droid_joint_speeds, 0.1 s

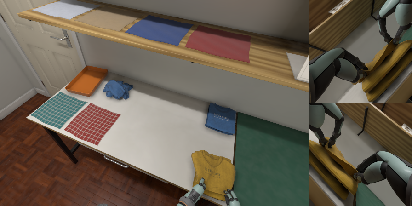R joints 17 44 -58 122 -43 -58 106, 425 -96 858, 73 23 -65, 61 20 76, 0, tips 14 34 104, 17 47 106, 5 47 104. L joints 20 29 -62 116 -41 -63 99, 425 15 859, 73 -24 -64, -61 20 -77, 0, tips 10 -34 103, 19 -41 105, 4 -46 104. Torso joints 252. Base. Camera 127 174 1641, 64 22 -74, 38 -92 5

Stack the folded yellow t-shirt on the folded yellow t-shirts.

[0.03, -0.01, 0.02, 0.01, 0.06, 0.00, -0.04, 0.66, -0.001, -0.062, 0.007, -0.001, 0.047, 0.002, -0.002, 0.033, 0.003, 0.02, 0.00, 0.02, 0.02, 0.05, -0.01, -0.04, 0.67, 0.001, 0.061, 0.002, -0.002, -0.059, 0.000, 0.001, -0.035, 0.000, 0.000, 0.000, 0.000, 0.00]
